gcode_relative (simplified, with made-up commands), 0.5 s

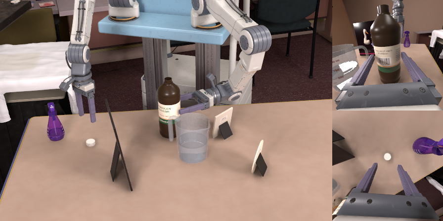R 765 -124 123, 0 0 -100, -41 -91 0, 60. L 588 156 112, 73 -68 0, -68 -73 0, 80. Camera 2109 732 1025, -80 -33 -50, -35 93 -4

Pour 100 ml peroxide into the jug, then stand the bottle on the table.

T1 G91 G1 X0.0 Y-0.1 Z0.0
T2 G91 G1 X-29.3 Y26.6 Z8.8
